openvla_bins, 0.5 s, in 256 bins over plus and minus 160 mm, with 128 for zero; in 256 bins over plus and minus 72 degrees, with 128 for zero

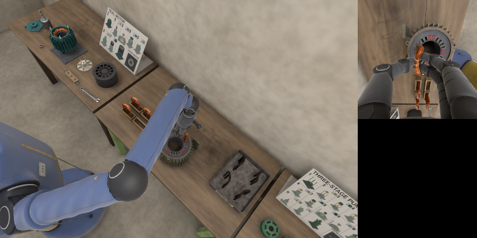R 30 60 1243, -9 48 87, -70 59 -40, 9, tips 0 -17 176, 15 15 178, -15 14 177. Base. Camera 1360, 8 -47 -88

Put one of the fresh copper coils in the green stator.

126 141 154 128 128 128 0 128 128 128 128 128 128 128 128 128 128 128 128
